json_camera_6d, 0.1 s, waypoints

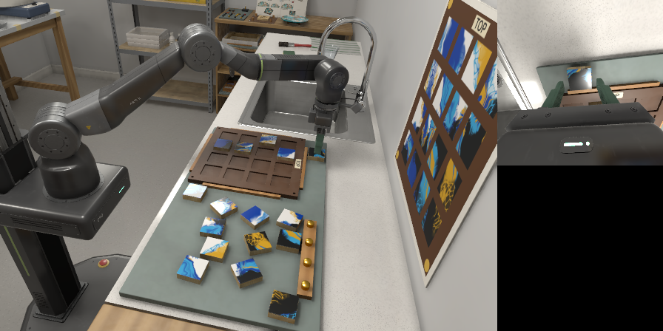R 221 -68 1111, -5 82 58, -22 55 -80, 63. Base. Camera 642, 5 -81 -58
{"arm": {"position": [0.221, -0.068, 1.111], "rotation": [0.974, 0.167, -0.151, -0.219, 0.555, -0.803], "gripper": 0.063}, "base": [0.000, 0.000, 0.000]}

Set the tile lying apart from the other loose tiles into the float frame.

{"arm": {"position": [0.220, -0.060, 1.117], "rotation": [0.974, 0.166, -0.152, -0.220, 0.555, -0.803], "gripper": 0.063}, "base": [0.000, 0.000, 0.000]}
